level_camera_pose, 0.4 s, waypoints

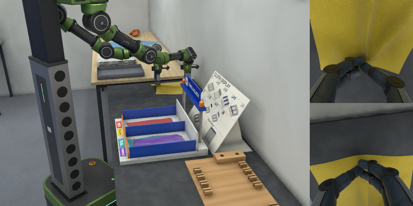R 213 761 2054, 1 100 -1, 15 -2 -99, 0, tips 0 -5 144, 12 2 146, -12 2 146. L 6 758 2026, 0 100 1, 14 1 -99, 0, tips 0 6 144, 12 -4 147, -12 -7 144. Base. Camera 795, -1 41 91, 100 2 0
R553690764501600499515498401000t500500500i500500500m500500500 L501689757500600501514501401000t500500500i500500500m500500500 B500500500

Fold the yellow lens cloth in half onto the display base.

R553692763500600499514498401036t500477502i500524501m500523501 Lt500491495i500512495m500501499
